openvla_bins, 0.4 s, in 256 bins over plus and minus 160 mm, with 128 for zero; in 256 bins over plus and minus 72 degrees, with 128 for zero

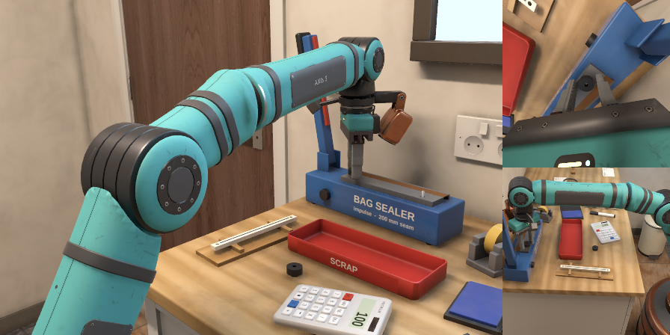R 214 3 1051, 3 95 30, 2 -30 95, 35. Base. Camera 417, -4 -96 -29

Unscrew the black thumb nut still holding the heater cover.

128 128 128 131 203 151 82 128 128 128
